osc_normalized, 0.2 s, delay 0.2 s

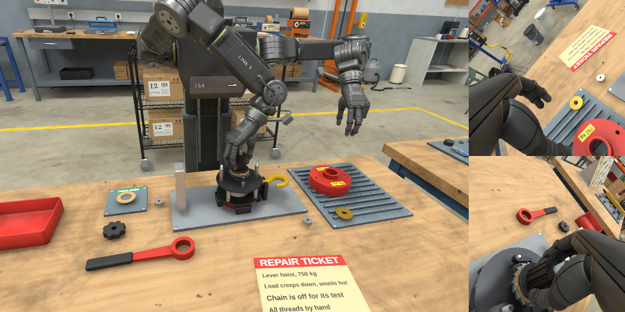R 462 -1 136, 0 0 -100, 36 -93 0, 30, tips 13 17 105, 20 60 106, 5 60 106, -8 34 55, -18 33 50. L 462 298 223, 0 0 -100, -99 17 0, 60, tips 12 -3 105, 20 -76 105, 5 -76 106, -8 -34 55, -18 -33 50. Base. Camera 1068 -187 508, -84 24 -49, 25 97 4

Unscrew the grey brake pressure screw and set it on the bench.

[0.003, -0.002, 0.000, -0.001, 0.000, 0.605, 0.69, 0.009, 0.088, -0.025, -0.001, -0.052, -0.016, 0.000, -0.047, -0.017, 0.000, 0.000, -0.015, 0.000, 0.000, -0.006, 0.000, 0.000, 0.000, 0.000, 0.000, 0.000, -0.50, 0.000, 0.000, 0.000, 0.000, 0.000, 0.000, 0.000, 0.000, 0.000, 0.000, 0.000, 0.000, 0.000, 0.000, 0.000, 0.000, 0.000, 0.000]
